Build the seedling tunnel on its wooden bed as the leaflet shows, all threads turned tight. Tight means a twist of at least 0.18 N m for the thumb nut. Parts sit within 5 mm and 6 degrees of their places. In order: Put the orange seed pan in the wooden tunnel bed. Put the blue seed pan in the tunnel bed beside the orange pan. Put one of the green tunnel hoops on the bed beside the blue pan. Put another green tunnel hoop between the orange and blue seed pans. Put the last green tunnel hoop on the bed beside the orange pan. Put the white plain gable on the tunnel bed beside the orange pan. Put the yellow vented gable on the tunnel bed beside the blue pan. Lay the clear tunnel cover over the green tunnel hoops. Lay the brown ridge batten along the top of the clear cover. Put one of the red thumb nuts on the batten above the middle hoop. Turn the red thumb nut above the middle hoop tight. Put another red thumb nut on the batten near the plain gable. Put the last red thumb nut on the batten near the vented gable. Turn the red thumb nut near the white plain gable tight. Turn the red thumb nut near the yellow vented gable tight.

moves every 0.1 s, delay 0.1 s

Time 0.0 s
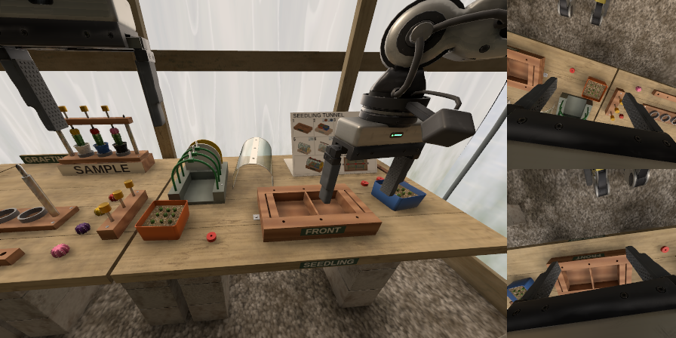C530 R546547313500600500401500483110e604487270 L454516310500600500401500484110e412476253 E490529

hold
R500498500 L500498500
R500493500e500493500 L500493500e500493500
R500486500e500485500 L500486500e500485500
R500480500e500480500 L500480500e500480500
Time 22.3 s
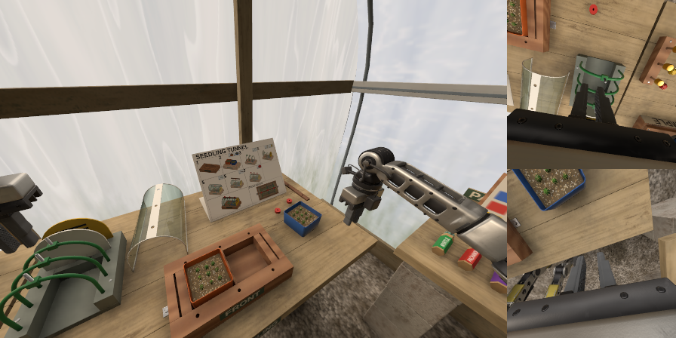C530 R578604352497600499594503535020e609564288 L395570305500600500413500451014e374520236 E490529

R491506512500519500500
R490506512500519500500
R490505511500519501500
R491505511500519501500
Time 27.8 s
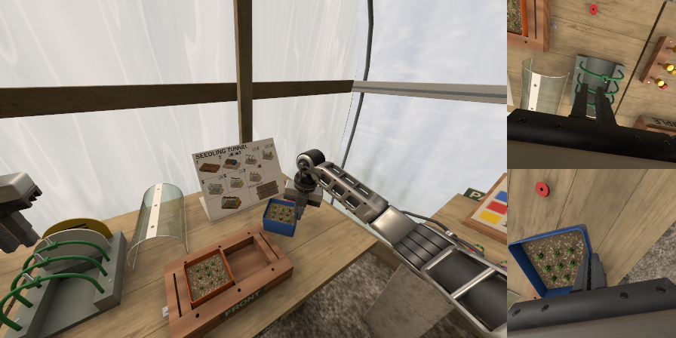C530 R537608361495600502596505471003e581572304 L395569305500600500413500451014e374520236 E490529

R477498488500483501500e495498503
R477499488500482501500e495497503
R477500488500482501500e496494504
R477501487500482501500e495496504
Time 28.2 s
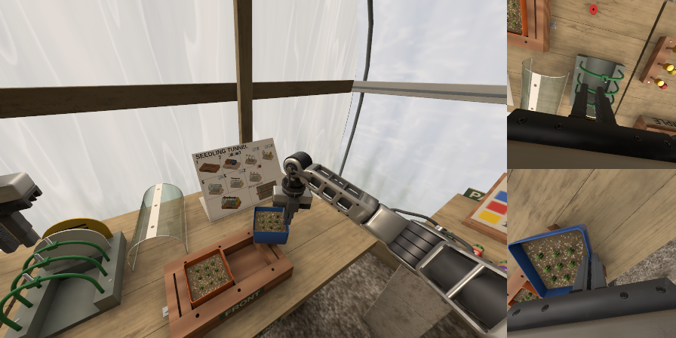C530 R526609354495600500600505501003e578570306 L395570305500600500413500451014e374520236 E490529

R477501487500482501500
R477501487500483501500
R477501487500483501500
R478501488500483501500
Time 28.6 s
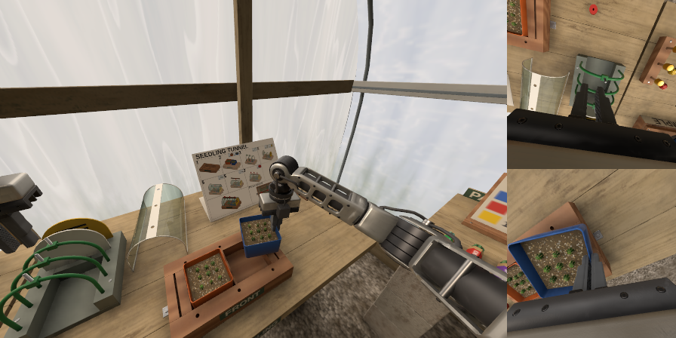C530 R516610349496600499596505528003e574570307 L395569305500600500413500451014e374520236 E490529

R479502488500483501500
R483501491500487502500
R489500494500492501500
R495499497
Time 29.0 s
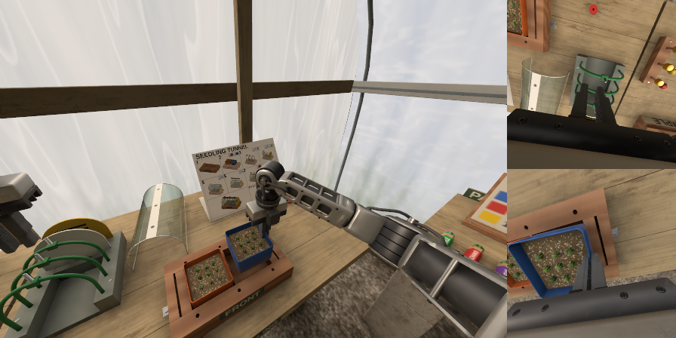C530 R508611345495600498588505547003e571571308 L395569305500600500413500451014e374520236 E490529

R498499499499499501500
hold
hold
R500503499
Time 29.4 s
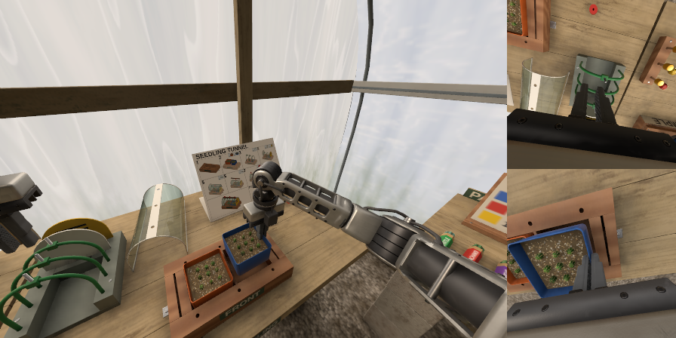C530 R507611344495600497586506550003e570571308 L395569305500600500413500451014e374520236 E490529

R500507499500500500500
R500509499
R500508499
R500509499
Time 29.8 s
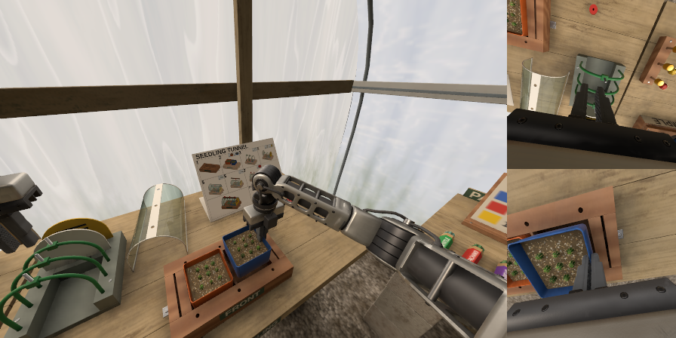C530 R507614344496600498586505550003e570572308 L395569305500600500413500451014e374520236 E490529

R500510500
R500514500
R500516500
R500515500
